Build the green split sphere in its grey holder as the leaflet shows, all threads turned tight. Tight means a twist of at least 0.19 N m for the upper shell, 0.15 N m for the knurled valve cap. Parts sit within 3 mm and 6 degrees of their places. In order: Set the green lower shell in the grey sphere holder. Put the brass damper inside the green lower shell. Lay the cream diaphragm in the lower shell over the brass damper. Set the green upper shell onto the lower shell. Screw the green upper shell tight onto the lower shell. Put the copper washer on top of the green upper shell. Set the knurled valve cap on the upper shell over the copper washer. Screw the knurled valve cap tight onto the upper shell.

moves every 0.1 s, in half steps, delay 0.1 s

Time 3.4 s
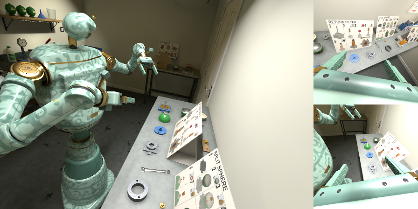C527 R472572403539543582592475469110e393587337 L501572511550563441429491430110e449591586

B516535494
B520544493
B523551492
B525557491
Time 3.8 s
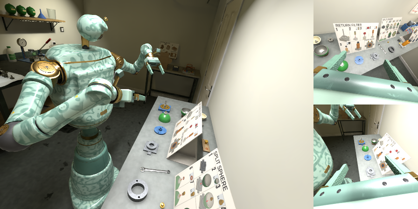C527 R485572414540543581591475468110e403587347 L516572521549563440428491431110e463591595

B526559490
B527560490
B527559490
B525557490
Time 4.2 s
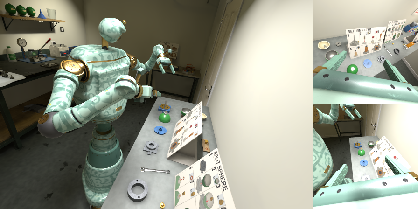C527 R505572430543543580590475465110e420587365 L539572536547563439426491434110e487591611

B522551491
B519544493
B516536495
B512526496
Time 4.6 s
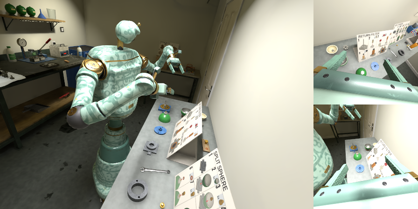C527 R521572443544543578589475463110e436586380 L558572548545563437424491435110e509591624

B507515497
R495498496
hold
L492496497
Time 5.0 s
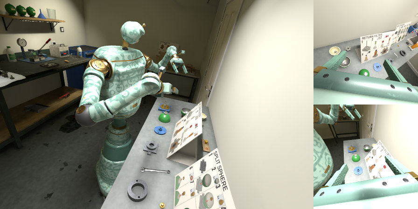C527 R526572445545543578589475462110e441586385 L563572551545563437424491436110e516591629

hold
hold
hold
hold
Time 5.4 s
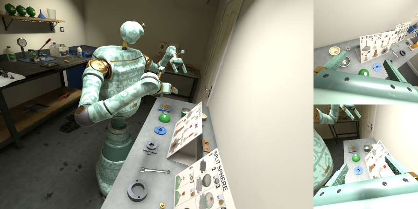C527 R525572445545543578589475462110e441586385 L562572551545563437424491436110e516591629

hold
hold
hold
hold
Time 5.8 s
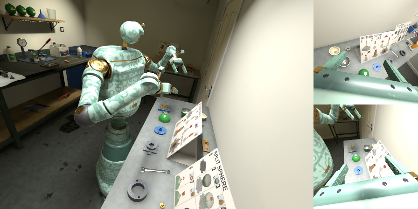C527 R525572445545543578589475462110e441586385 L562572550545563437424491436110e516591629

L500500497
L502502494499500502500
L506504492498500503500
L508506489498500506500e512502494
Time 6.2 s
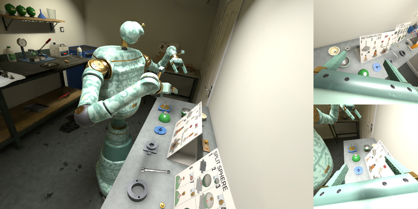C527 R525572445545543578589475462110e441586385 L563573550545563437424490436110e516591628

L510508483497500508500e517502490
L514512478496498509500e518502489
L515516476497498510500e518500489
L516518472497498510500e521498488
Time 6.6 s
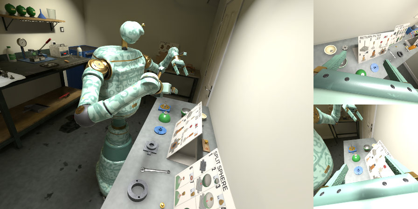C527 R525572445545543578589475462110e441586385 L565575546541565436425483436110e519591627

L518520469496498512500e524498485
L520524467498498513500e526498485
L519528464499496514500e528494483
L520532463501494516500e529490484
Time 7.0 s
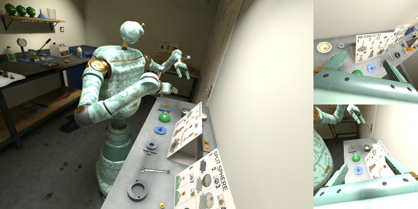C527 R525572445545543578589475462110e441586385 L569580539536567435428476435110e525590624

L522536464501494516500e528490483
L522542464504494515500e528492483
L521546466505492514500e526490482
L523548470506490515500e526488482
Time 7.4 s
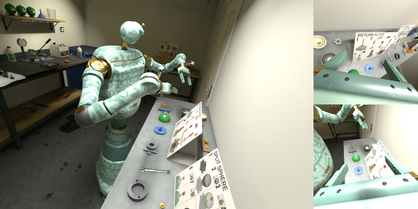C527 R525572445545543578589475462110e441586385 L574589531530573439435469431110e531588620

L522552474509488514500e525482486
L523556480510486513500e523478490
L522560487512486511500e520478490
L524562495513486510500e517480490
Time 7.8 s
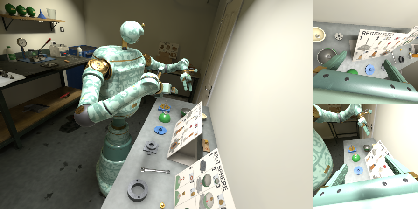C527 R525572445545543578589475462110e441586385 L579601526528580447445468423110e536584617

L525564504514484508500e516478492
L523564512514482508500e514476495
L523564520515482506500e512478494
L522562527516482505500e510476497
